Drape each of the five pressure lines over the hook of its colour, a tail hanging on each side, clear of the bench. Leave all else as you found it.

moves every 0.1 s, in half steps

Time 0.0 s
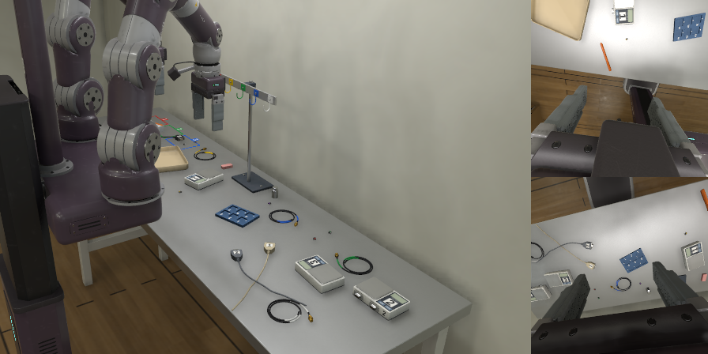C526 R465626582500600500446500584094e443534525 L419620639501600500553500415094e388528587

R500498497500500500494 L500498497
R507508482500510503500
R517522460498524504493
R524530445498534507500
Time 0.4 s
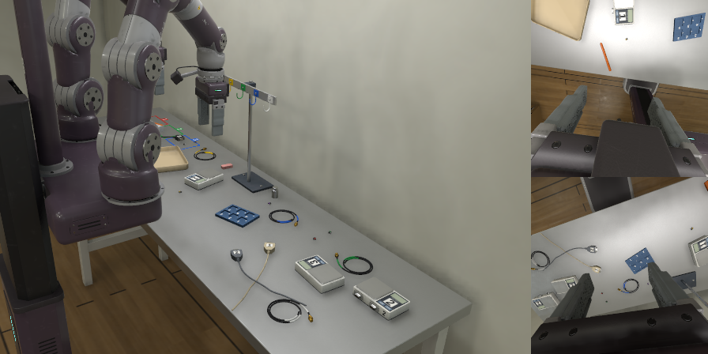C526 R467629577498600500457500590081e445534524 L419620639501600500553500415094e388528587

R526534441496536508493 L499498496
R526534441496536508500
R527532443499536508494
R525532444499536508500
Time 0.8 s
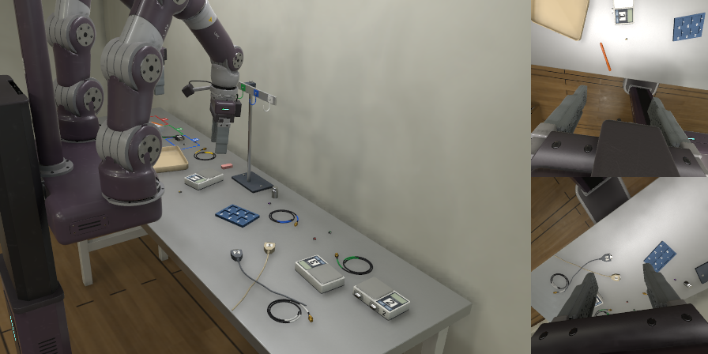C526 R474637565490600500483499599068e449534521 L419620639501600500553500415094e388528587

R525532444498536507493
R525534444498536507500
R527534445500536507494
R527534445500536507500
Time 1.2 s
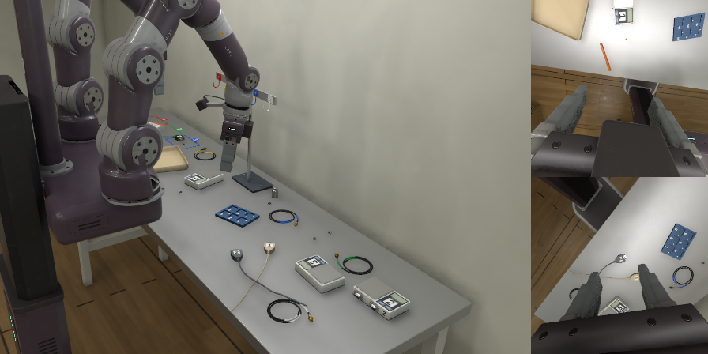C526 R480644553484599503511499599055e455536519 L419620639501600500553500415094e388528587

R527532445500536507493
R527532445502536509500
R528532447503536508494
R528534447502536506500
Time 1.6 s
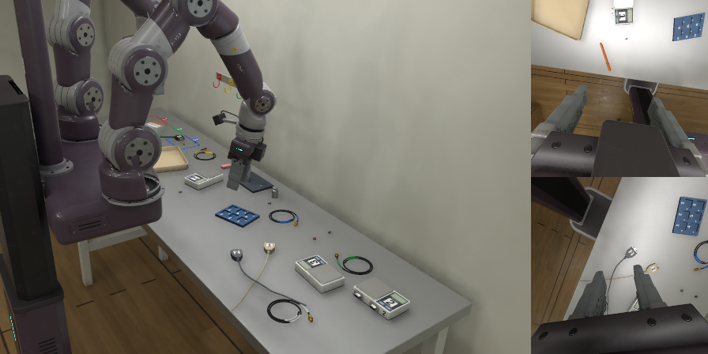C526 R487652542479597509538499593042e463539516 L419620639501600500553500415094e388528587

R528534447502536506493
R528534447502536506500
R529532446505536506494
R531532447505536506500
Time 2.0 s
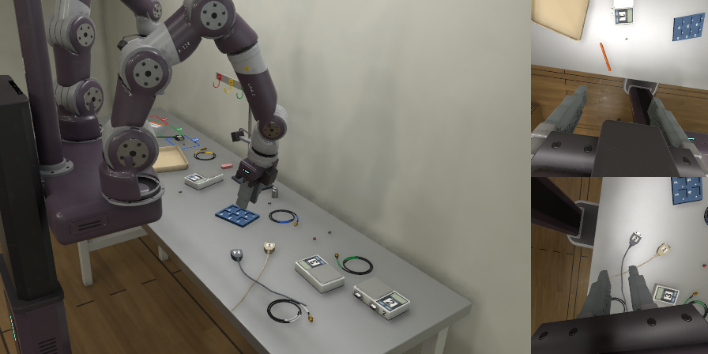C526 R493659530477595519562500579029e472543510 L420620639501600500553500415094e388528587

R531534447504536505493
R529534449505536504500
R529532449505536504500
R531532447505536504500
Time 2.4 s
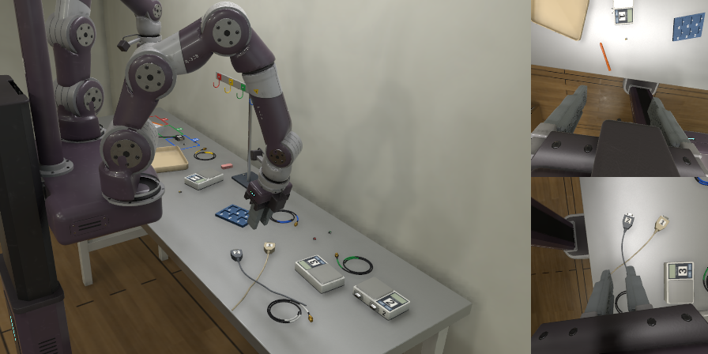C526 R500667519479593529581500559022e481549501 L420620639501600500553500415094e388528587

R531534447507536502500
R532534449507536502500
R533534448507536502497
R533534448507536502500
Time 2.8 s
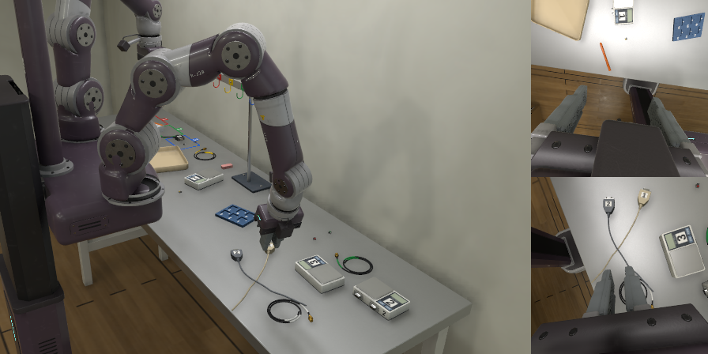C526 R507674508485591539594500535019e488557490 L420620639501600500553500415094e388528587

R532534449508536501500
R532536449507536500500
R532536449507536500500
R533538451507536500500
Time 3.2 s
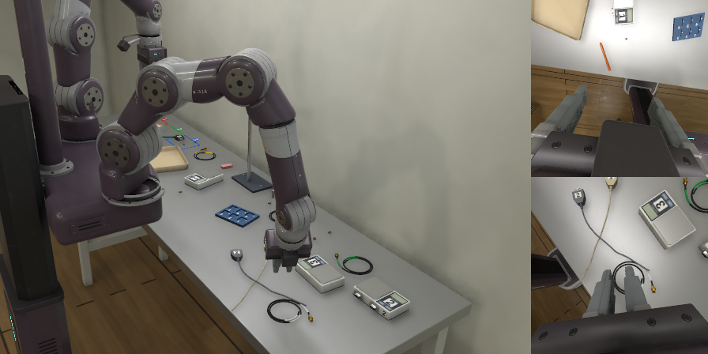C526 R515683497496588547600501508019e492566478 L420620639501600500553500415094e388528587

R533540451509538498500
R531540452508538497500
R531542452508536497500
R524530465506526498500
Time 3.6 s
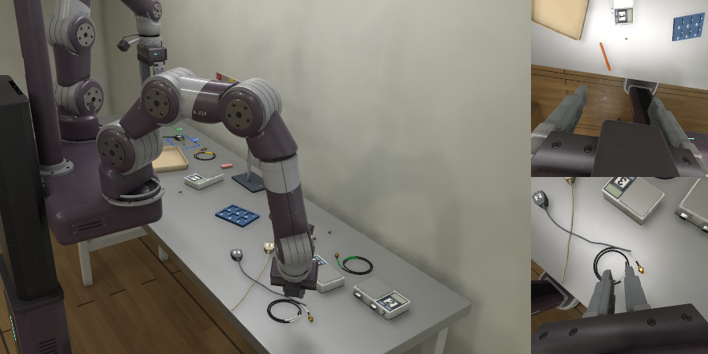C526 R522692487509585553598501481019e494577467 L420620639501600500553500415094e388528587

R511512484502512499500
hold
hold
R498498501499500498500
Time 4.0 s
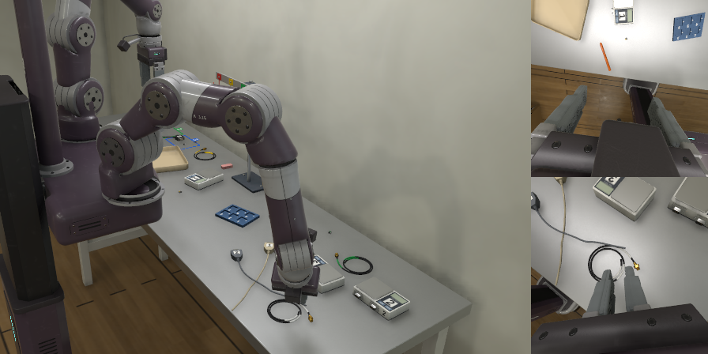C526 R523693486511585552598500478019e494579466 L420620639501600500553500415094e388528587

hold
R499504506
R505520524
R509536543500498500500
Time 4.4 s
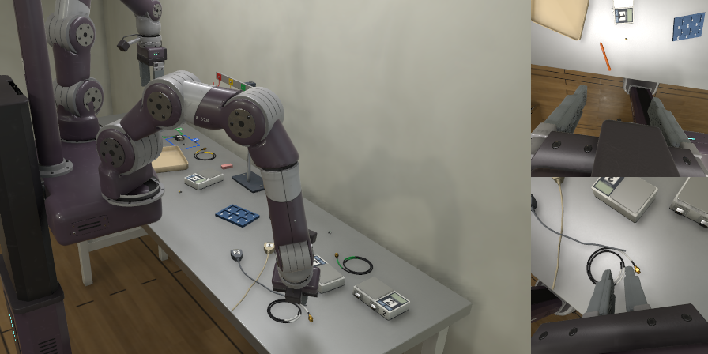C526 R523696489511585552598500479019e495580467 L420620639501600500553500415094e388528587

R511542544499498498500
R509540536
R504538522
R500532510
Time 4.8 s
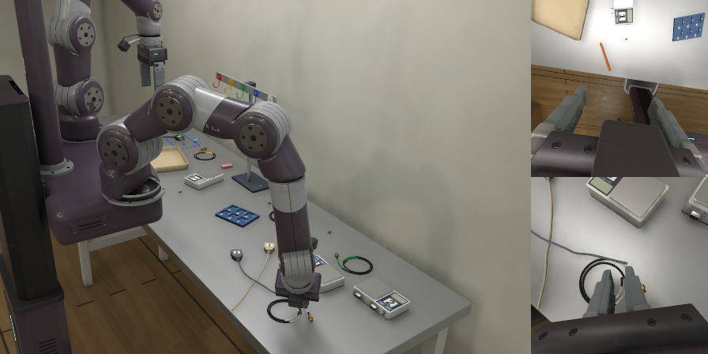C526 R525705496511585552598500480019e499588472 L420620639500600500553500415094e388528587

R498516501
hold
hold
hold
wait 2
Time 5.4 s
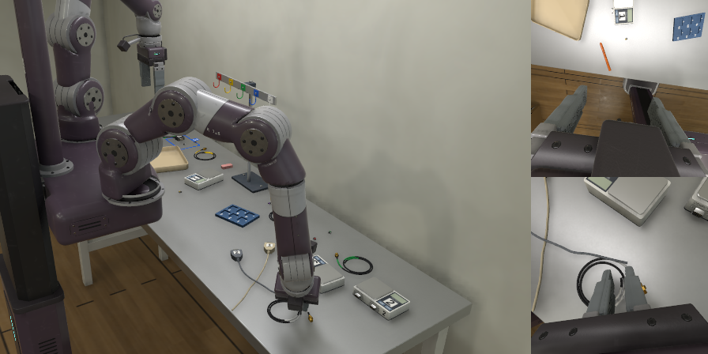C526 R525706496511585552598500479019e499591472 L420620639500600500553500415094e388528587

R497496500
hold
hold
hold
R497500500500504500500
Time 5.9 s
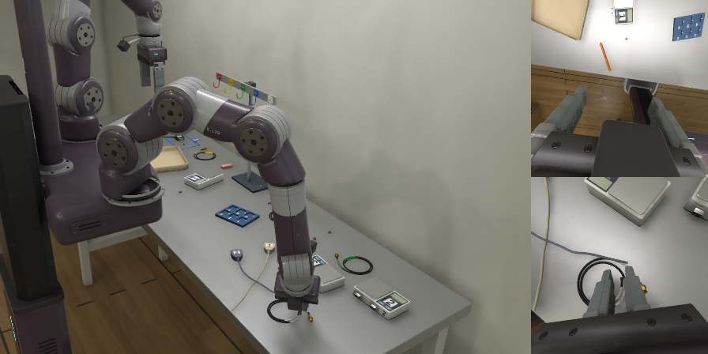C526 R525706496511585552598500479019e499590472 L420620639500600500553500415094e388528587

R499502498500512500500
R499504498500512500500
R499504498
R497506500
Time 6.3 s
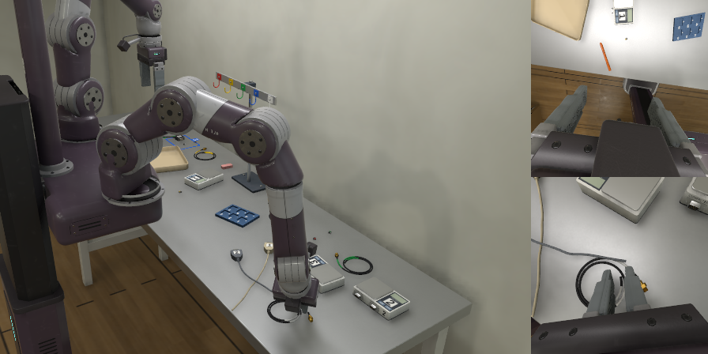C526 R525707495514585551596500473019e499591471 L420620639500600500553500415094e388528587

R498506501
R498506501
R497506500
R497506500
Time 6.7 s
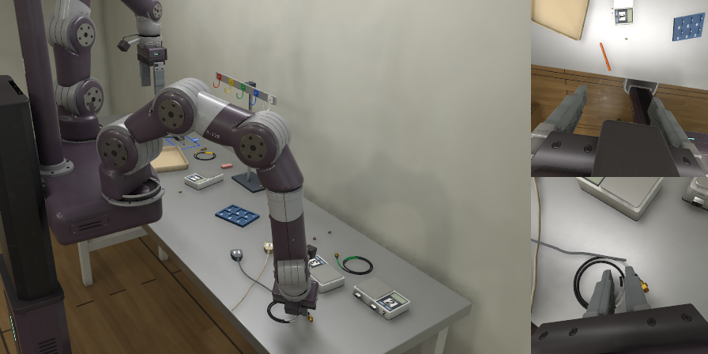C526 R525709495514585551596500473019e499593471 L420620639500600500553500415094e388528587

R498506501
R498506501
R498498501
hold
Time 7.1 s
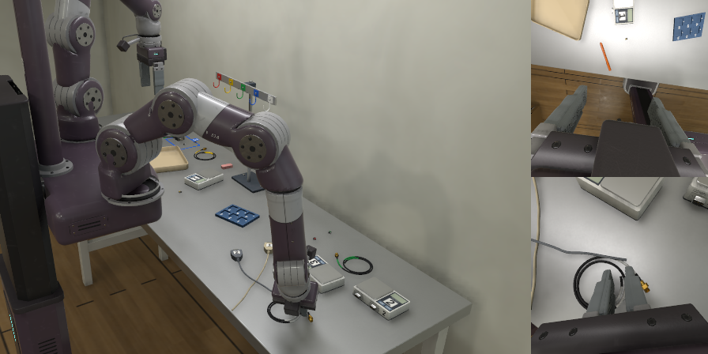C526 R525709495514585551596500473019e499593471 L419620639501600500553500415094e388528587

hold
hold
hold
hold
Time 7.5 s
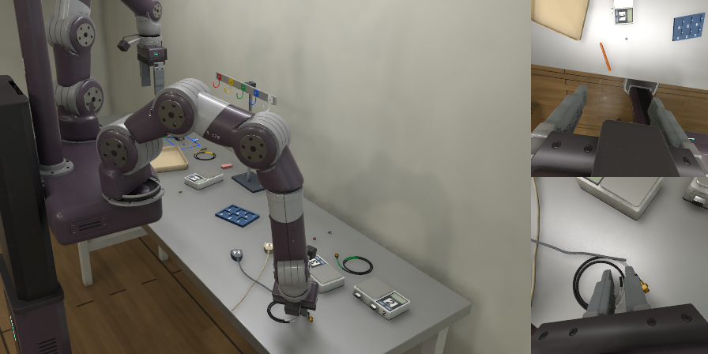C526 R525709495514585551596500473019e499593471 L420620639500600500553500415094e388528587

R497496500
R496494498500502500497
R485496494500506500500
R477498489
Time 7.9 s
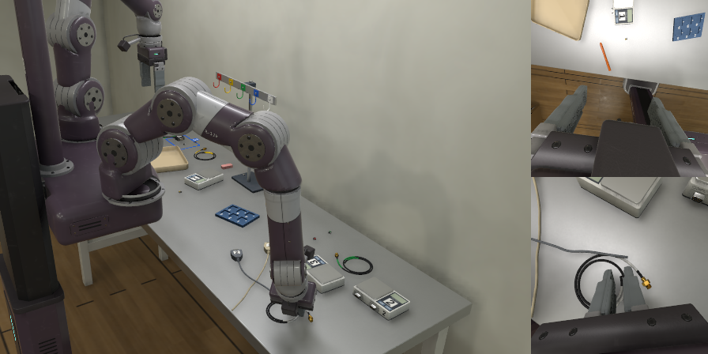C526 R523709494516585551596500471016e498593471 L420620639500600500553500415094e388528587

R490498500502488499500
R508498514500472500500
R511498522500464500500
R503500525500464500500
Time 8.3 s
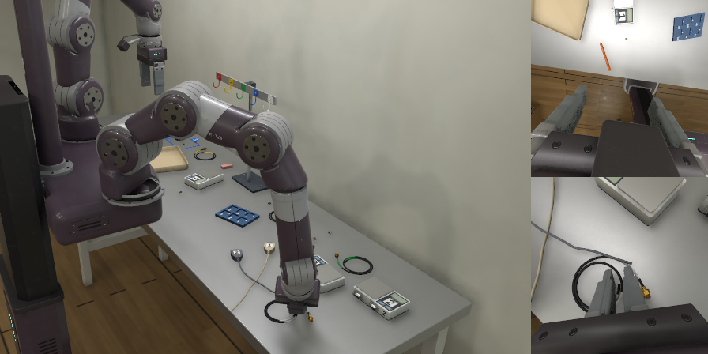C526 R524709497505585553600500491016e500593472 L420620639501600500553500415094e388528587

R496500521500464500500
R492500516500466500484
R494498509500478500500
R502498503
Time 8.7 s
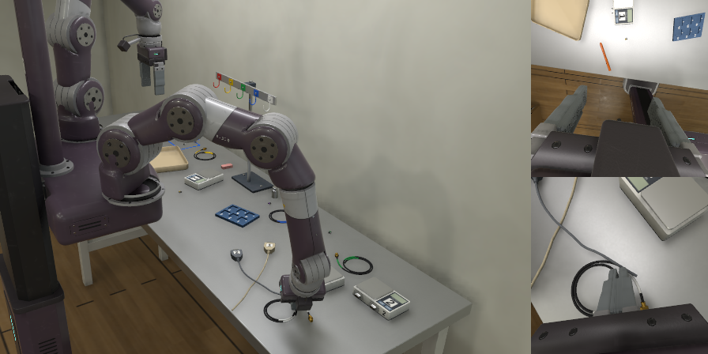C526 R523709500494585553599500511002e503595475 L420620639500600500553500415094e388528587

hold
hold
hold
R495474496
R494448492
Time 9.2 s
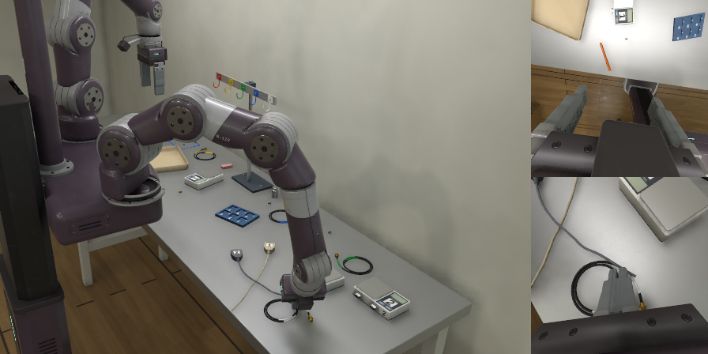C526 R524707500495585553599499511002e503593475 L420620639500600500553500415094e388528587

R490432490
R488424487
R489418486
R492412489497502500500
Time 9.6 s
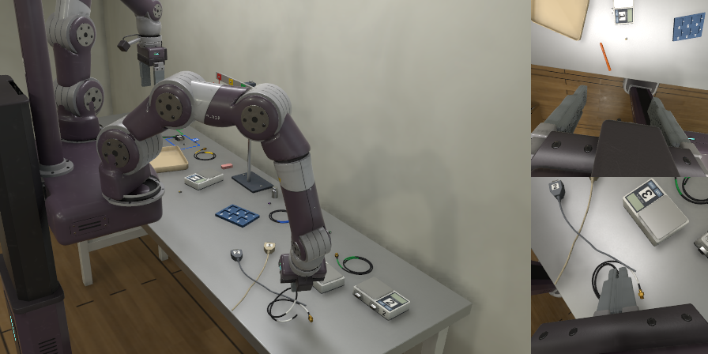C526 R522692497495585553599499510002e498579474 L420620639500600500553500415094e388528587

R494402492493506498500
R496394495492508496500
R499392498492510493500
R500392497490510490500
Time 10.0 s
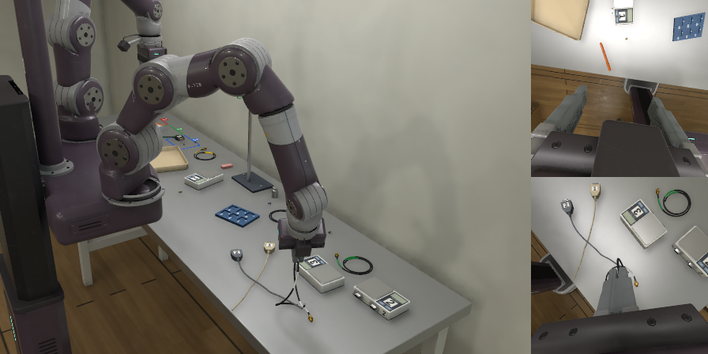C526 R522670496503588548600495504002e487559478 L420620639500600500553500415094e388528587

R500392497489510488500
R502390499489510486500
R503390500490510483500
R502392506490510480500
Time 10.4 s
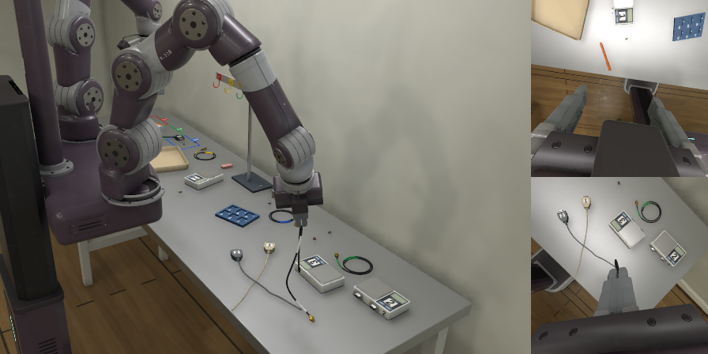C526 R523646495517590539599483497002e470541485 L420620639500600500553500415094e388528587

R500394520492506479500
R495402536493500480500
R488424564495492486500
R482448586498486491500
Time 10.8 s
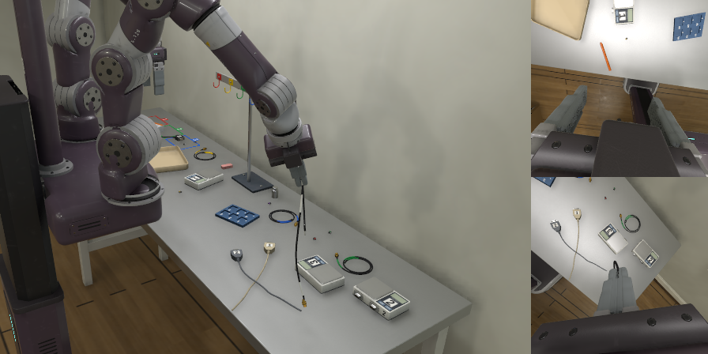C526 R522626503530589534595469498002e451532493 L419620639500600500553500415094e388528587

R477470599499480496500
R474484606502478499500
R476492608503476500500
R473496607502476503500
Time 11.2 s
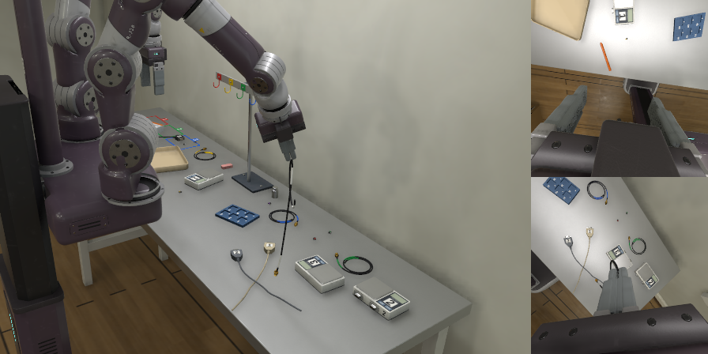C526 R516622525526589537594467512002e445530498 L419620639500600500553500415094e388528587

R473496607502476503500
R473496607504476502500
R473498607504476502500
R473498607503476500500
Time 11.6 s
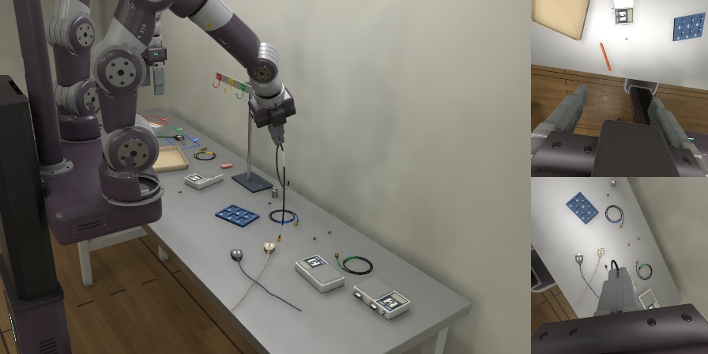C526 R510622549518589541591469528002e447531503 L419620639500600500553500415094e388528587

R474496609504478499500
R473498607506480501500
R474498606506482501500
R476496608506484498500
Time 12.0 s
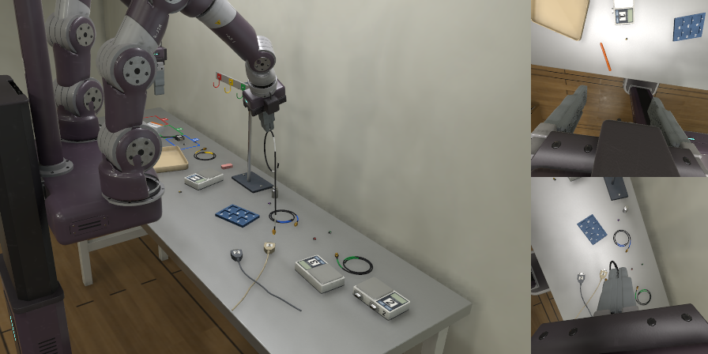C526 R504622572511589545586468541002e451532511 L419620639500600500553500415094e388528587

R476496608506486498500
R473496607507488500500
R473496607509488498500
R476496608510490497500
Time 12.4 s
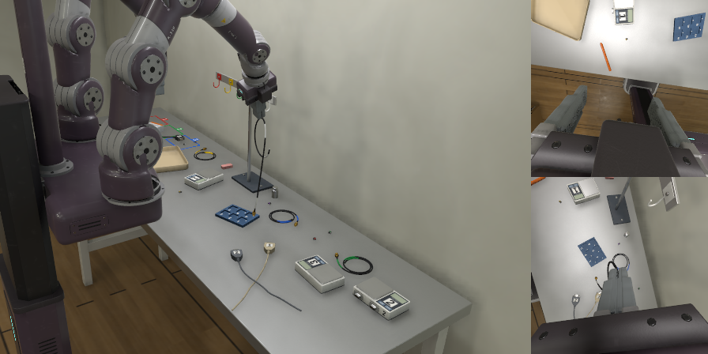C526 R498622595508587548581466548001e455536522 L420620639500600500553500415094e388528587

R476496608510492497500
R476496608512492499500
R476494608513494498500
R477496599513496498500
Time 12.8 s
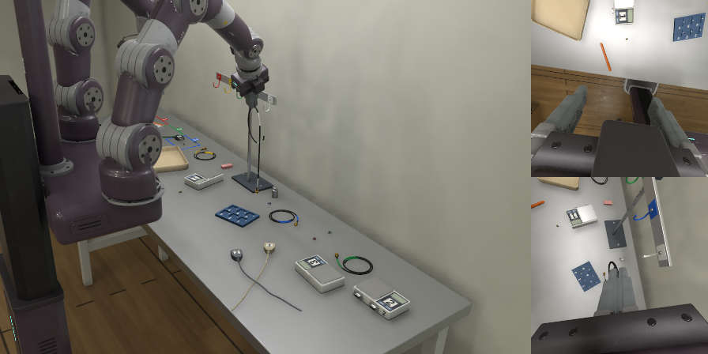C526 R493622619506584554578462550001e456542534 L420620639500600500553500415094e388528587

R484496562
R493496520
hold
R499498496
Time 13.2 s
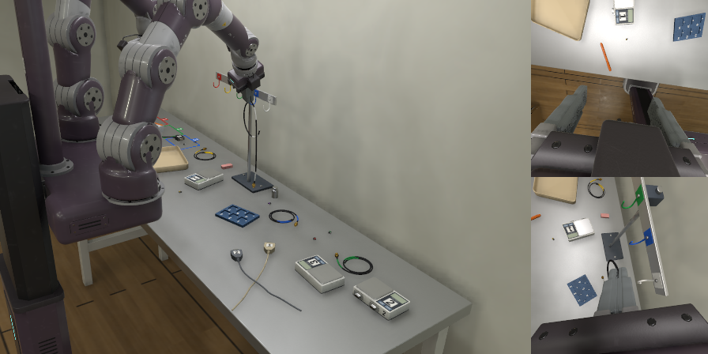C526 R491621627506582558577460549001e456544538 L419620639501600500553500415094e388528587

hold
hold
hold
hold
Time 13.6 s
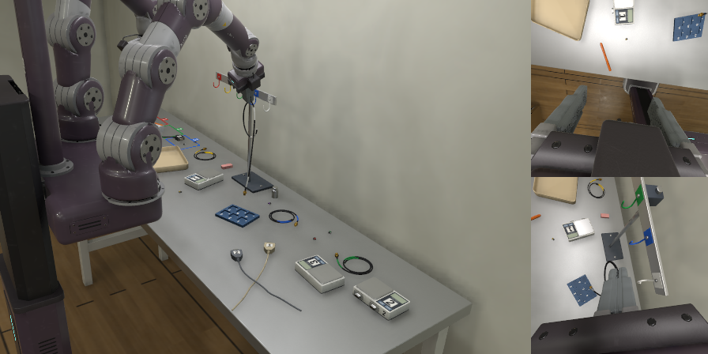C526 R491621627506582558577460549001e457544538 L419620639501600500553500415094e388528587

hold
hold
hold
hold
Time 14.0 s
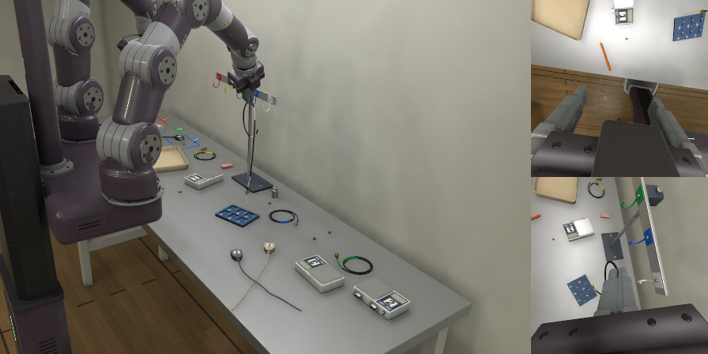C526 R491621627506582558577460549001e457544538 L419620639501600500553500415094e388528587

hold
hold
hold
hold
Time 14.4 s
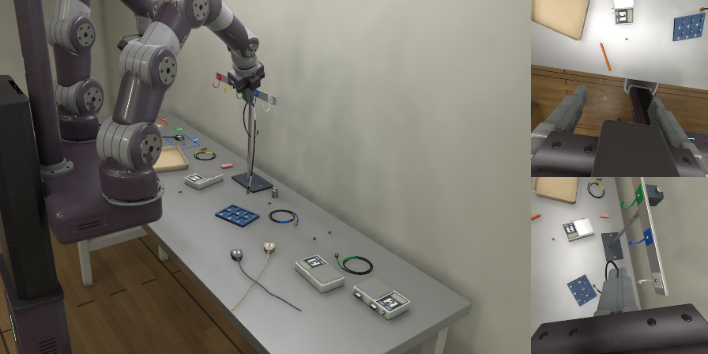C526 R491621627506582558577460549001e457544538 L419620639501600500553500415094e388528587

hold
hold
hold
hold
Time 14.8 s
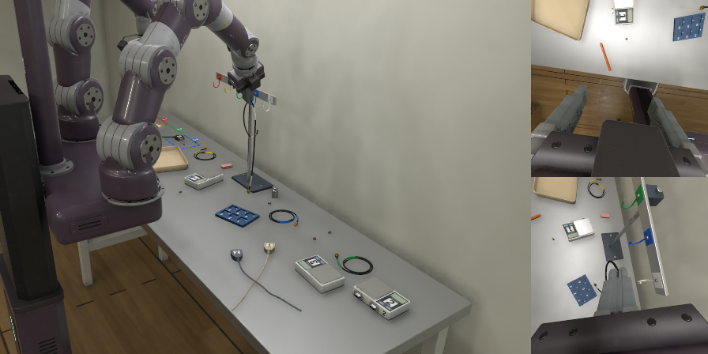C526 R491621627506582558577460549001e457544538 L419620639501600500553500415094e388528587

hold
hold
hold
hold
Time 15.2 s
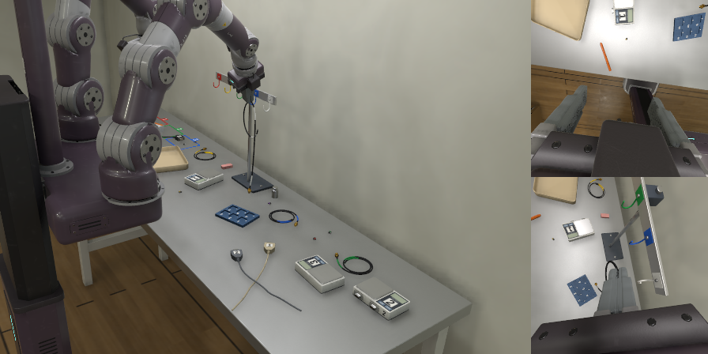C526 R491621627506582558577460549001e457544538 L419620639501600500553500415094e388528587

hold
hold
hold
hold
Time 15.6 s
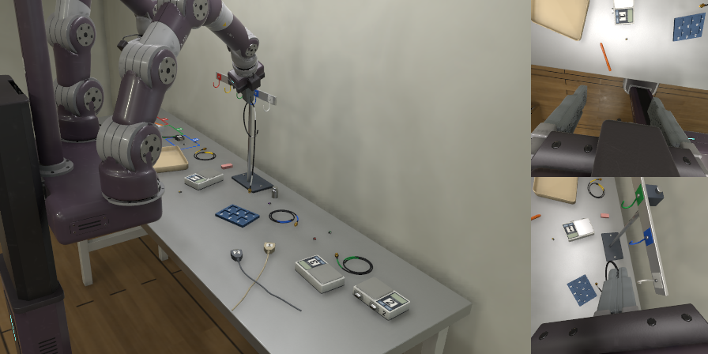C526 R491621627506582558577460549001e457544538 L419620639501600500553500415094e388528587

hold
hold
R518496504502498499500
R537492513
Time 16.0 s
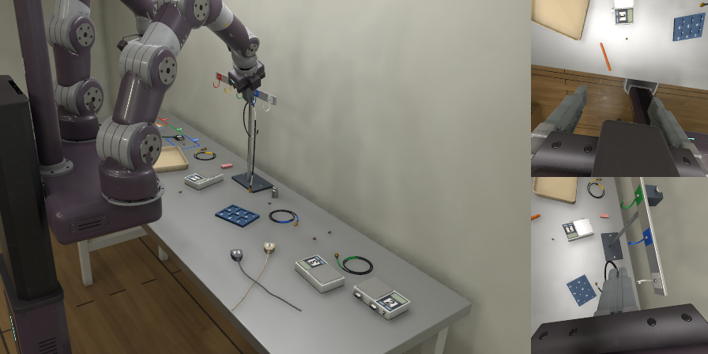C526 R492621627506581558577459549001e457545539 L419620639501600500553500415094e388528587

R539494519502498499500
R534498519
R530498517
R523498518
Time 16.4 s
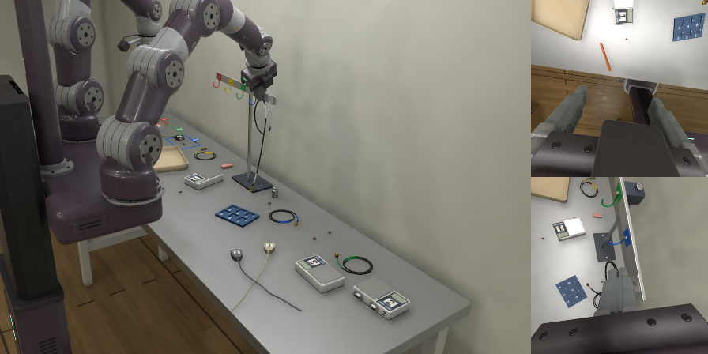C526 R500621632506581558576459550001e462550543 L420620639501600500553500415094e388528587

R507504520
R489514523
R480520520
R479526516
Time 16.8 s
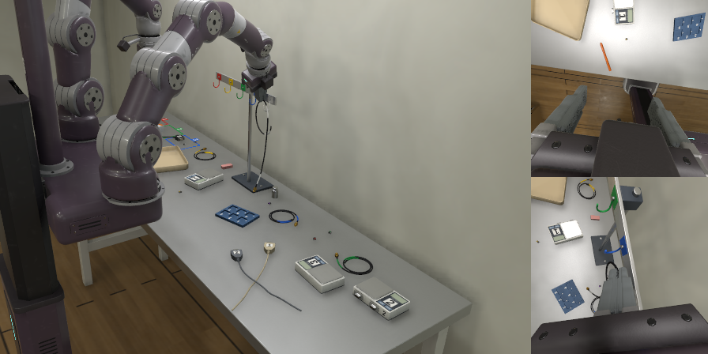C526 R499624637506581558576459550001e463553547 L419620639501600500553500415094e388528587

R480528507
R482530499
R484532495
R484534492
